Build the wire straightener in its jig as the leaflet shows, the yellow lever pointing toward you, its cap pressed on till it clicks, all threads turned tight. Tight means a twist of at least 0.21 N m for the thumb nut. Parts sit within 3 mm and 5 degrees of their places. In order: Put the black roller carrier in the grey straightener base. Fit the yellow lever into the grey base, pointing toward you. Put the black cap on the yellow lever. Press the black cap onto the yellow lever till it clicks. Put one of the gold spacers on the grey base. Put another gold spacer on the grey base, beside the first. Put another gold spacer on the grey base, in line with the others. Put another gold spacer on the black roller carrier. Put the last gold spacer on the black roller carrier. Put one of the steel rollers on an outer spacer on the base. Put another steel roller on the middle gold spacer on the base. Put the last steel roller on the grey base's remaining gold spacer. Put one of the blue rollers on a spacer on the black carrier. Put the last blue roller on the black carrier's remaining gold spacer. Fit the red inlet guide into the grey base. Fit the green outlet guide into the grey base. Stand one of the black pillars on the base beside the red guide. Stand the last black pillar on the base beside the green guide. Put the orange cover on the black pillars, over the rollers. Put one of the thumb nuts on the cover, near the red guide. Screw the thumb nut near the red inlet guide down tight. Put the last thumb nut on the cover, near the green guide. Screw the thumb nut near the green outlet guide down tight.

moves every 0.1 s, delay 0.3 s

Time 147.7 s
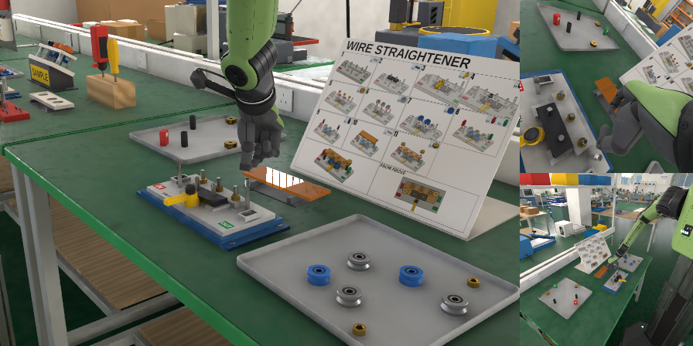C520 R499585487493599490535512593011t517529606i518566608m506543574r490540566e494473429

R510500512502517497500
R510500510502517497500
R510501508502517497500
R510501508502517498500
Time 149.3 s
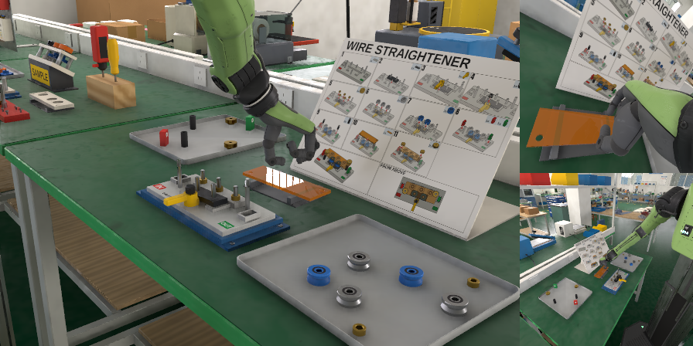C520 R517589504503600501596497527011t517529606i518566608m506543574r490540566e482495439

R499501500500501500500
hold
hold
B500500498
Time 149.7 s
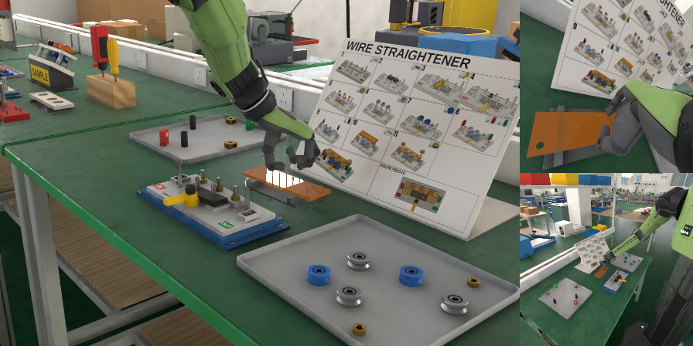C520 R517592504503600501599497516011t517529606i518566608m506543574r490540566e479499442

B501500490
B503500479
R501500499 B504500467
B505500457
B506500447
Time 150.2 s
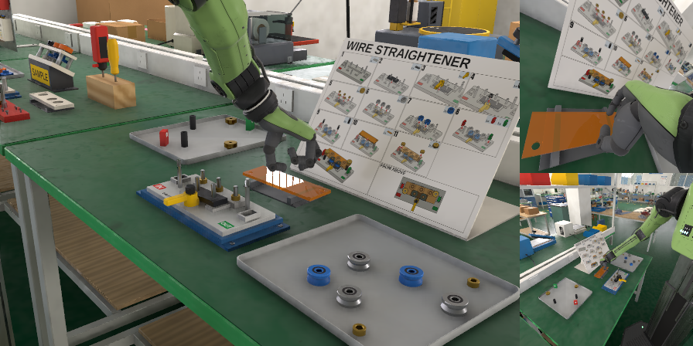C520 R518592503503600501599497515011t517529606i518566608m506543574r490540566e479499441

R500499499 B507500438
B508499431
R500500499500501500500 B509499425
B509499422
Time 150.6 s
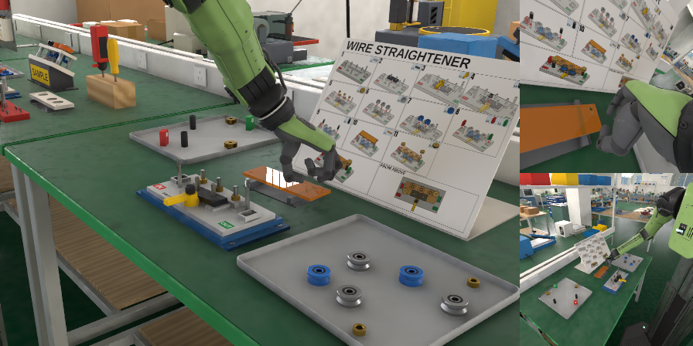C520 R525592488503600500600497503011t517529606i518566608m506543574r490540566e479499431

B509499420
B510499418
B510499419
B509499421
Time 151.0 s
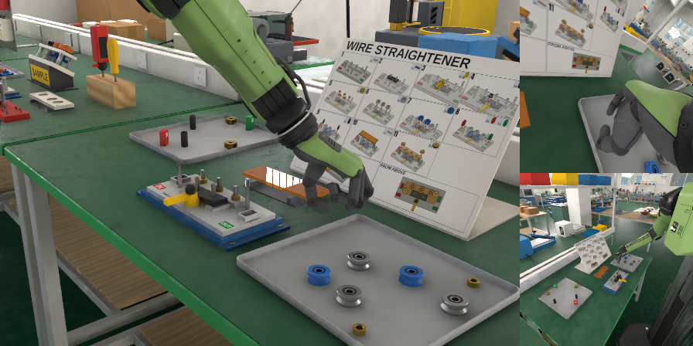C520 R533592456503600500598497478011t517529606i518566608m506543574r490540566e475499414

B508499426
B508499431
B507499438
B506500446
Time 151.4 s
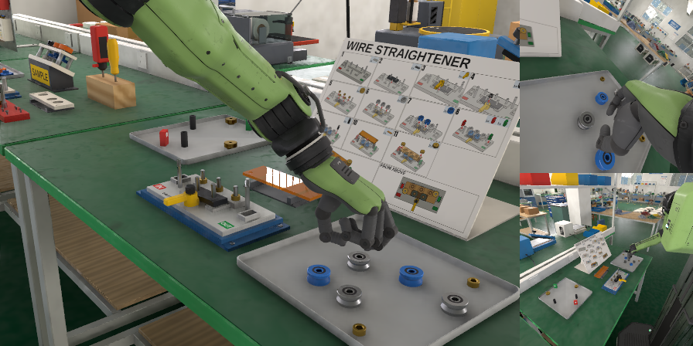C520 R533592423503600499590497456011t517529606i518566608m506543574r490540566e467499396

R500499501 B505500456
B504500467
B503500477
R500500501 B501500488
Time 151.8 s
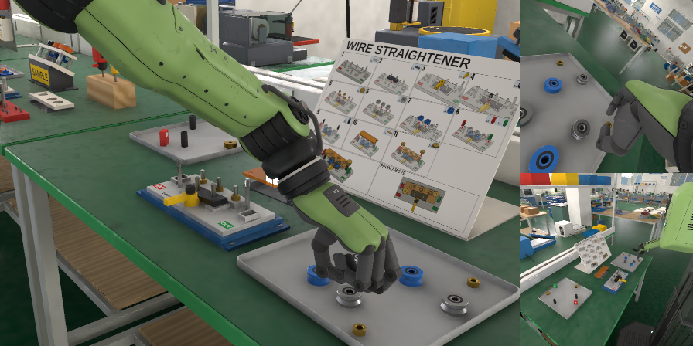C520 R528592400502600499581497441011t517529606i518566608m506543574r490540566e458499383

R501500502500499500500
hold
hold
R501503501500504500500t500498500i499501499
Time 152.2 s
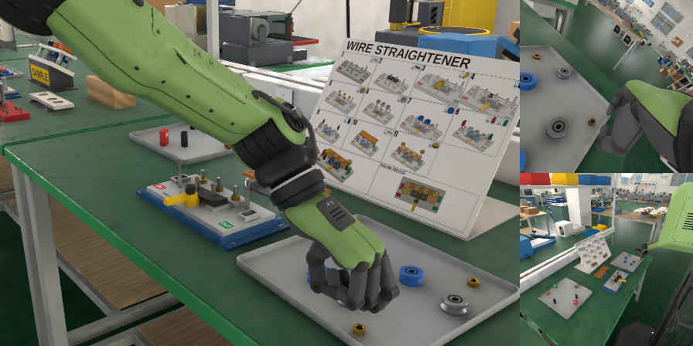C520 R526592393502600499577497437011t517529606i518566608m506543574r490540566e454499379

R503507502500509500500i499502499
R505511503500513500500t500498500
R507513503500515501500i500501500
R506513503500515501500
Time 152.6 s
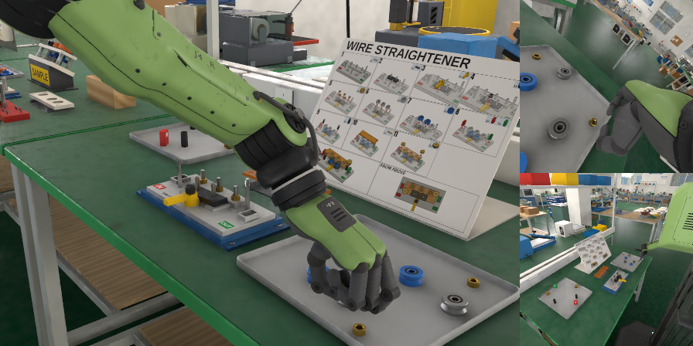C520 R526593393502600499575497434012t517528606i517566608m506543574r490540566e454500380

R505513502501513501500
R503513500501509501500
R501513500501506501500
R499508500
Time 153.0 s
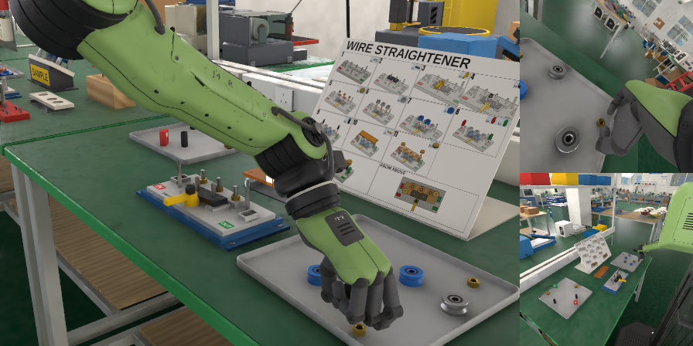C520 R529598394501600499560499420014t517527606i517567608m506543574r490540566e457506390

R499502500500501500500
R500499500
hold
R500500500500500500500t500504500i500496500
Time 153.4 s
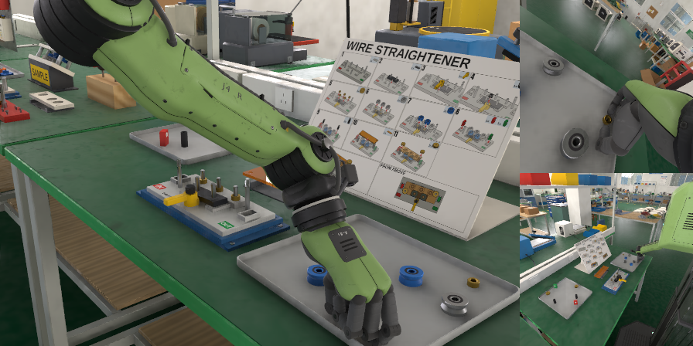C520 R529603395500600500554501416014t517527606i517567608m506543574r490540566e460509397

Rt500505500i500495500
hold
Ri500495500
Rt500501500i500495500
Rt500501500i500495500
Ri500497500
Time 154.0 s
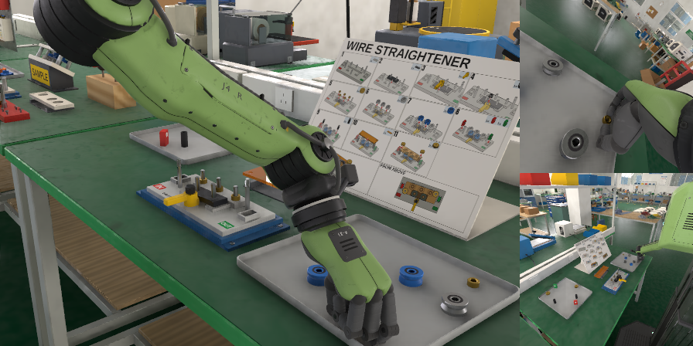C520 R529603394500600500554500416007t517531606i518563608m506543574r490540566e460509397

Rt501501499i501498499r500500499
Rt501504498i501496497m500500497r500500497
Rt501507497i501493496
Rm500500497r500500497
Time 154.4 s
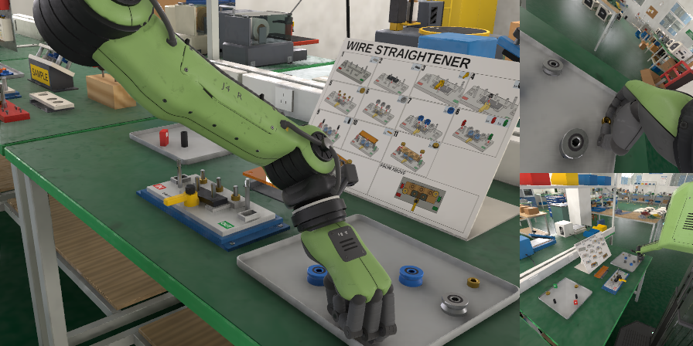C520 R529603394500600500554500416005t517532606i518559608m506543574r490540566e460509397

Rt500507497i501492496m500500497r500500497
Rm500500497
Rm500500497r500500497
Rm500500497
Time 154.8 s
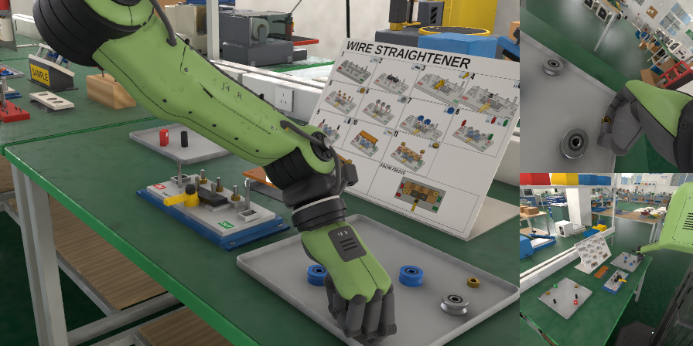C520 R529603394500600500554501416003t518533606i518559608m507544571r490540563e460509396

R500498500m500500497r500501497
R500487502499496499500
R498475507498492498500m500501497r500501498
R491470518499487499500
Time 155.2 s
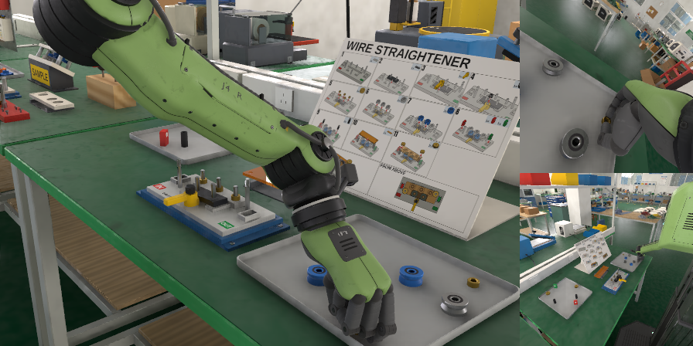C520 R529603395500600500554500416003t518533606i518559608m507544567r490540559e460509396

R486471530500484500500
R485474536501483502500r500501499
R486476537501483502500
R486478536501482502500
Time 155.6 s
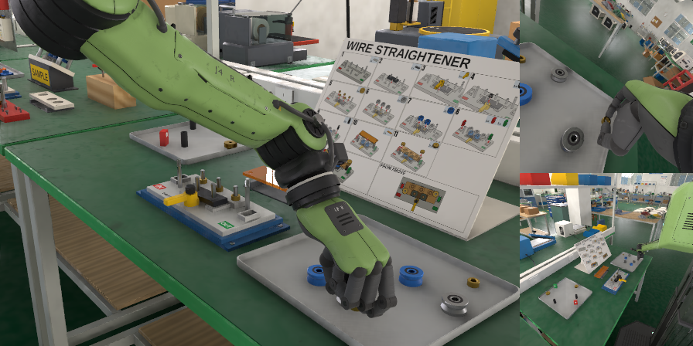C520 R528594398501600499563498422003t518533606i518559608m507544563r490541557e457505388

R486478536501482502500
R486478536501482501500
R486477536501483501500
R485478536501483501500
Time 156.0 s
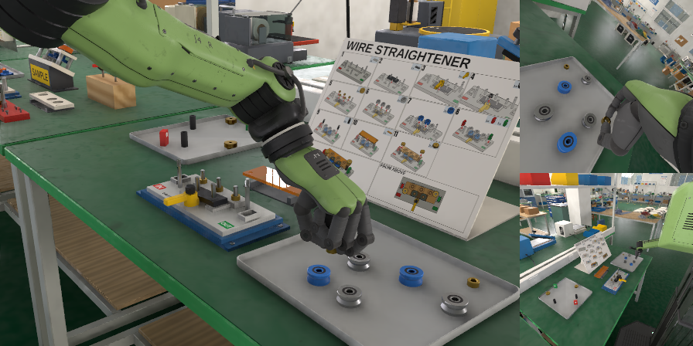C520 R523583413499600500580500440004t518533606i518559608m507545563r490542556e453502382

R486478537501482501500
R486479537501482501500
R485478537501482500500
R484478537501483500500
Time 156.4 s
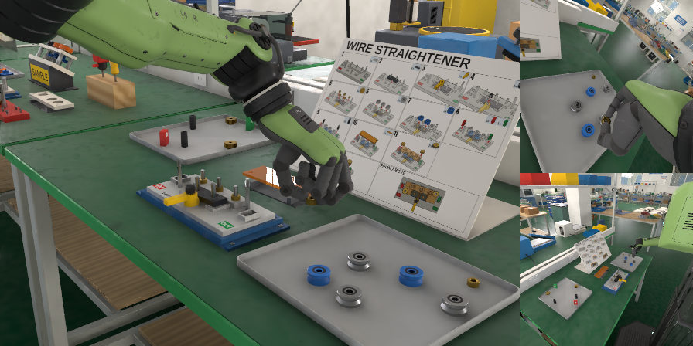C520 R517573428498600501593502462004t518533606i518559608m507545563r490542556e452501380

R484478538501483500500
R483479538501483500500
R483478539500482499500
R482478539500482499500
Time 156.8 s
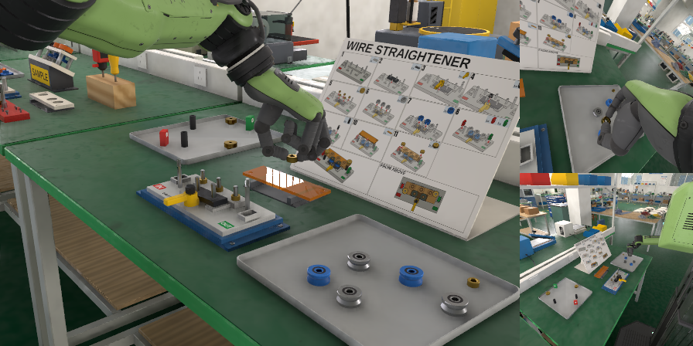C520 R512564443497600501599503488004t518533606i518559608m507545563r490542556e450503382

R482477540500482499500
R481477541500483499500
R481477541500483499500
R480477541500482499500
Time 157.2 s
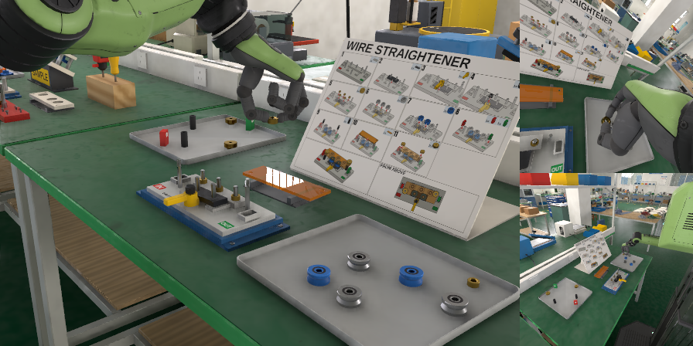C520 R506555457498600500599502510004t518533606i518559608m507545563r490542556e446510390

R481478540500483499500
R482483537501484499500
R485491532502486499500
R491502520500490500500
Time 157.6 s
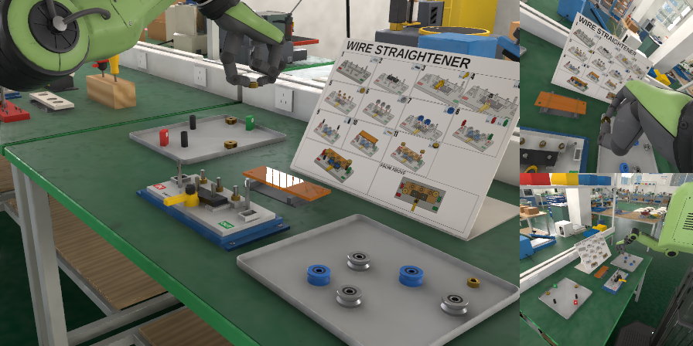C520 R498544476499600500593500538004t518533606i518559608m507545563r490542556e441518405

R497510508498494500500
R499509501
hold
hold
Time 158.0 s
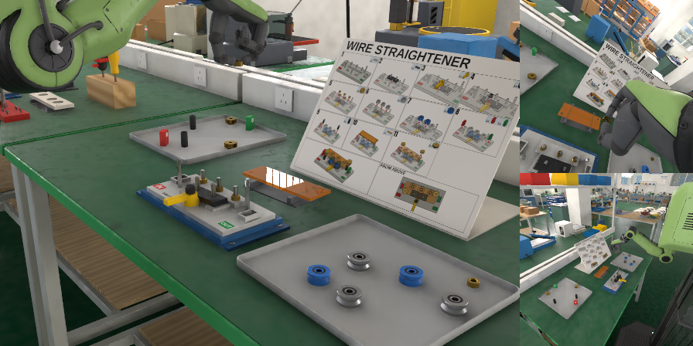C520 R493540488501600501584499554004t518533606i518559608m507545563r490542556e435523419

hold
B496500504
B484500517
B468499533
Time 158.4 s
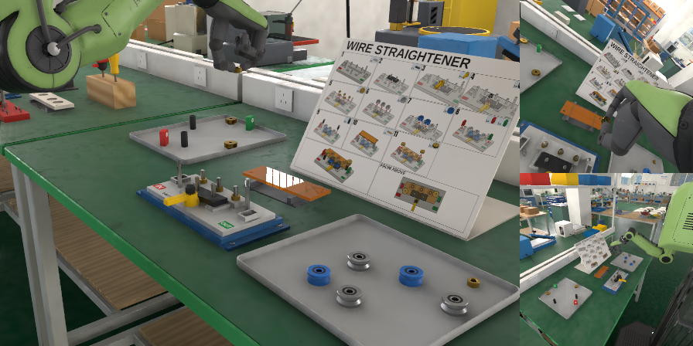C520 R493542489500600500582500557004t518533606i518559608m507545563r490542556e434523419

R497498498500500500500 B458498542
B459499541
B470499529
B487500514
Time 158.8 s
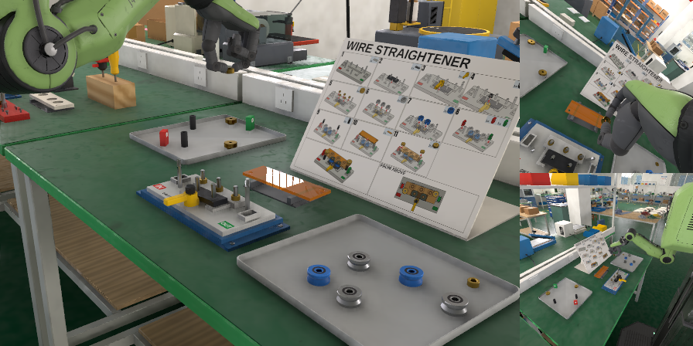C520 R488543490500600499579501561004t518533606i518559608m507545563r490542556e431523417

R505503504
hold
hold
hold
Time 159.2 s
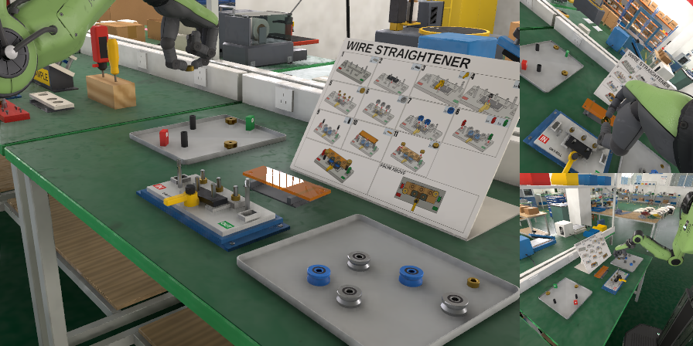C520 R473542487501600500573500568004t518533606i518559608m507545563r490542556e426523412

hold
hold
R502501502
hold
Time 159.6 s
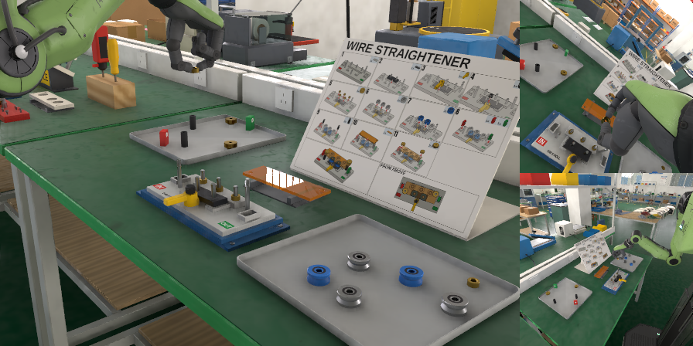C520 R475542489500600499574500568004t518533606i518559608m507545563r490542556e426523412

hold
hold
R499501499
R500506500e500506500
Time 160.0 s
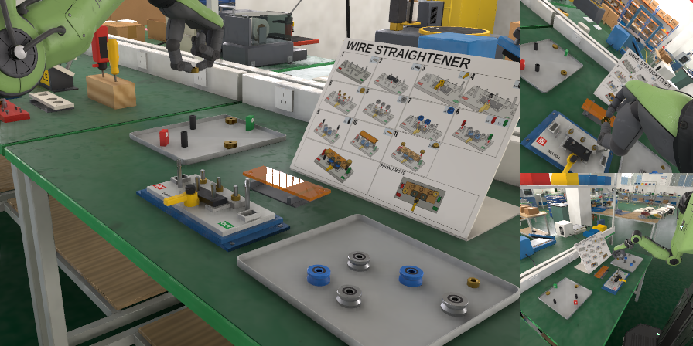C520 R475543489500600499574500568004t518533606i518559608m507545563r490542556e426523412

R501512501e500513500
R500518501e500519501
R500522500e499521500
R499528500e498522498
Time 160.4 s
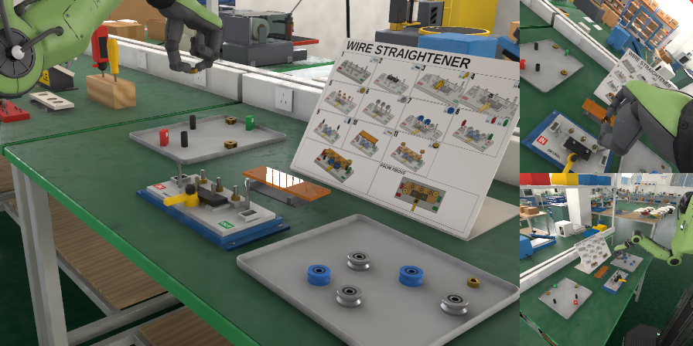C520 R475543488500600499574500568004t518533606i518559608m507545563r490542556e426524412

R500525500e499522499
R500524500e499522499
R500521500e500522500
R500522500e500522500
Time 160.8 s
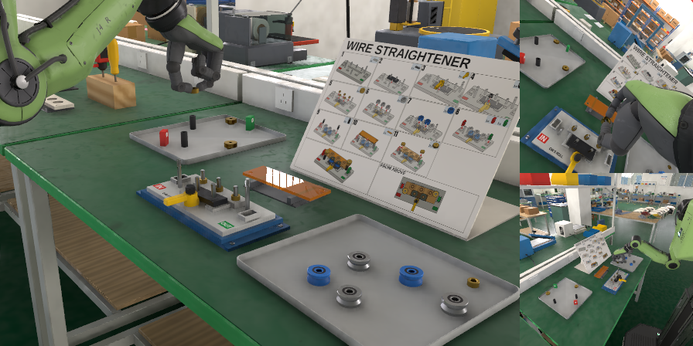C520 R475553489500600499574500568004t518533606i518559608m507545563r490542556e425532412

R500522500e500522500
R500522500e500522500
R499522500e500522500
R500521500e500522500
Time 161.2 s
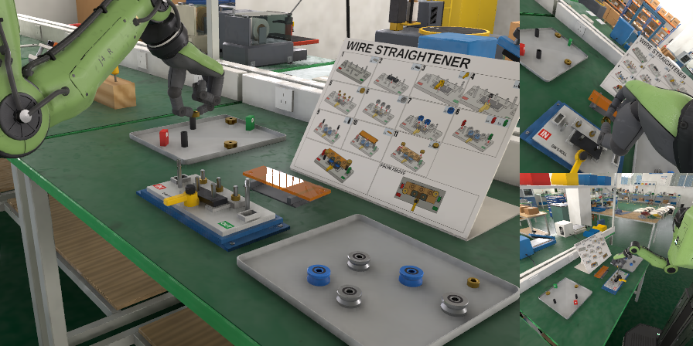C520 R475562489500600499574500568004t518533606i518559608m507545563r490542556e425541412

R500520500e500521501
R500520500e500521501
R500521501e500521500
R500521501e500521500
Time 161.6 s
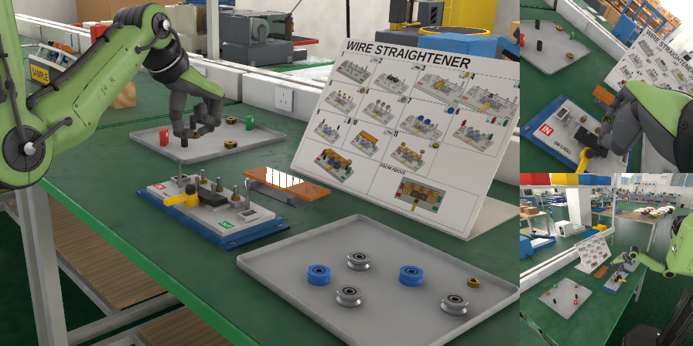C520 R475571488500600499574500568004t518533606i518559608m507545563r490542556e425551412

R499520500e500521500
R499519500e500522500
R500516500e502522502
R500510500e502516502
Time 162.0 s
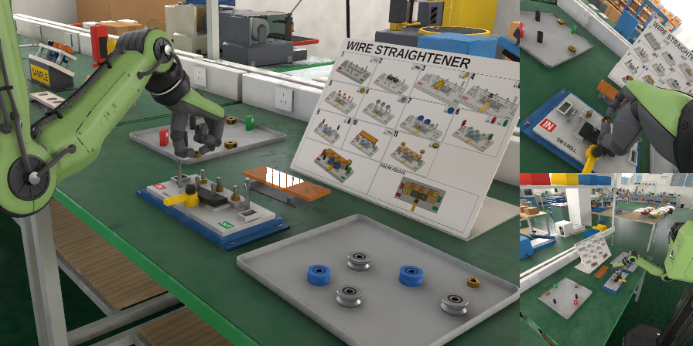C520 R475579489500600499574500568004t518533606i518559608m507545563r490542556e425559412

R500504500
hold
hold
Rt500506497i502491495r500501500
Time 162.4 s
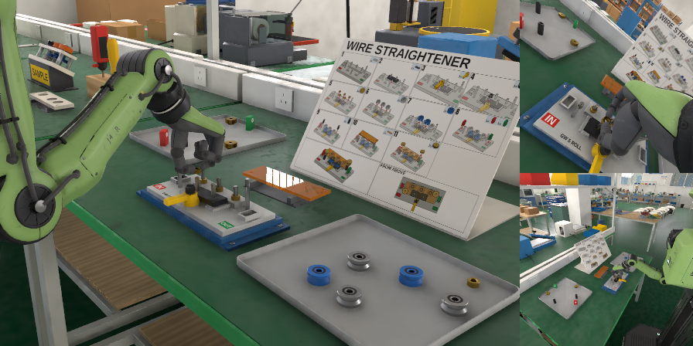C520 R475587489500600499574500568004t518533606i518559608m507545563r490542556e426568412

hold
hold
R499502500
R499504500500499500500
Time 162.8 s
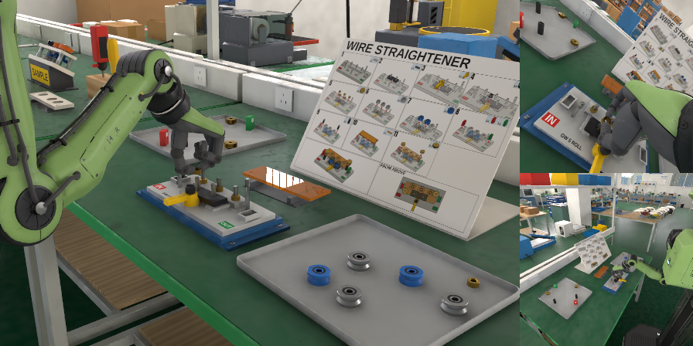C520 R475587489500600499574500568004t518533606i518559608m507545563r490543556e426568412

R499505500
R500505500
R500505500
R500506500
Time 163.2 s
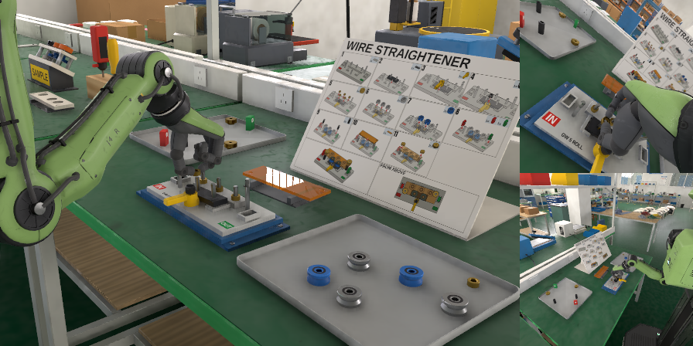C520 R475588489500600499573500568004t518533606i519559608m507545563r490543556e425568412

R500506500
R500505500
R500505500500499500500
R500506500
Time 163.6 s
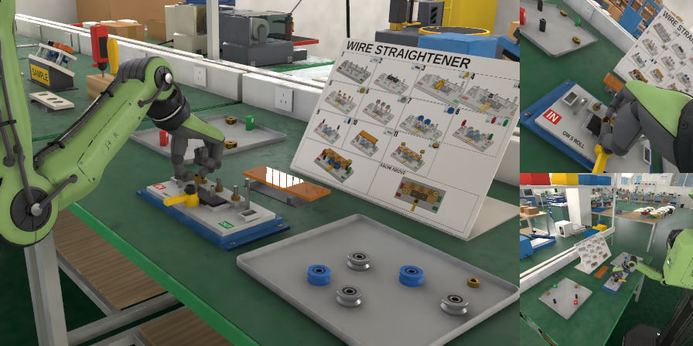C520 R475590488500600499573500568004t517533606i519559608m507545563r490543556e425568411

R500506500
R500505500
R500505500
R500505500
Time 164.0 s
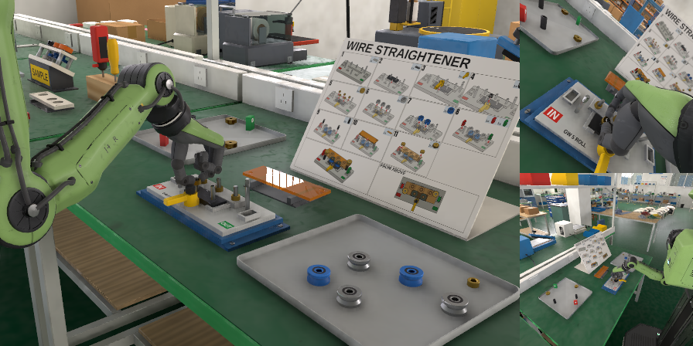C520 R475592489500600499573500569003t517533606i519559608m507545563r490543556e424568411

hold
hold
hold
Rt500503499i500496498
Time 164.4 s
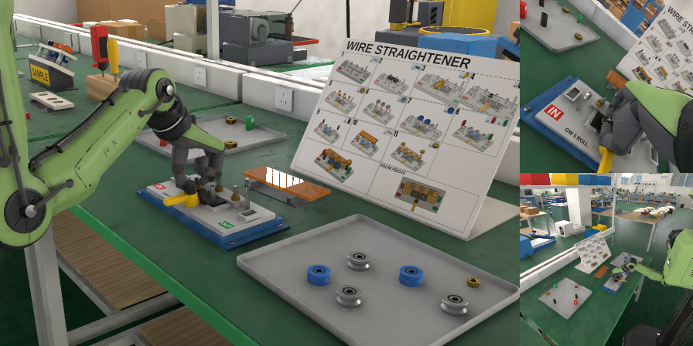C520 R475594489500600499572500569003t517533606i519559608m507545563r490543556e423568410

R500499500t500499500i500501500
Rt500498500i500502500
Rt500496501i500503500
R500500500t500496500i500504500
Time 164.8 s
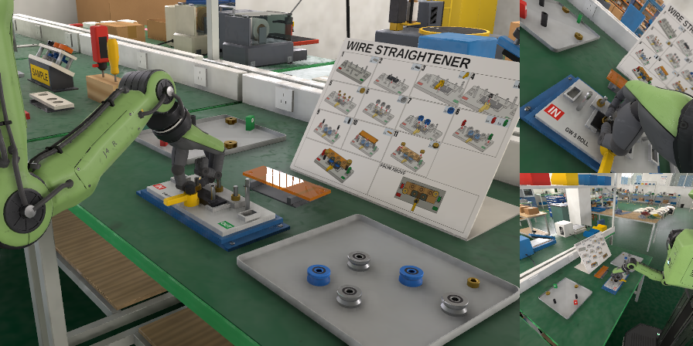C520 R475595489500600499572500569004t517533606i518559608m507545563r490543556e423568410

Rt500498500i499504500m500499505r500498504
R500498500m500498507r500499505
R500487500500501500500m500499507r500499505
R502474499501503500500m500500506r500499505
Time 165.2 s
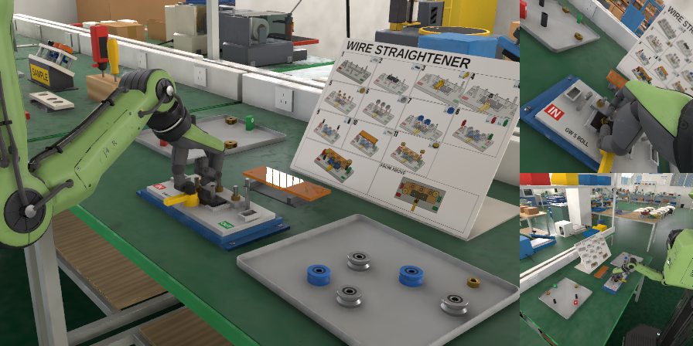C520 R475594489500600499572500569009t517529607i518562608m507545563r490543556e423568410

R511467496501508500500r500499505
R523468493500512499500m500501503r500499504
R533480491499515499500
R539492490499517499500
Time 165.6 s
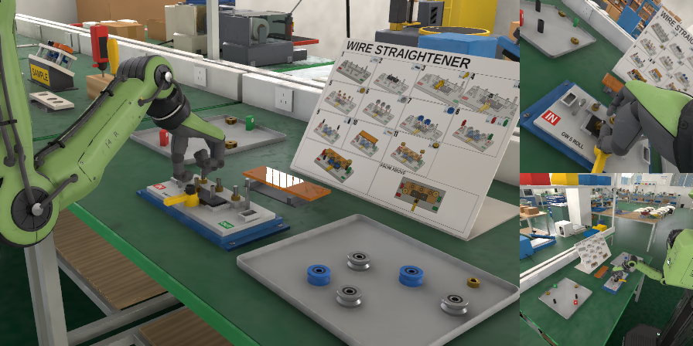C520 R475587488500600500575500567010t517529606i517565608m507543572r490541563e425568411

R542499489499517499500
R543500489499517498500
R544500489499517498500
R546500489500517498500
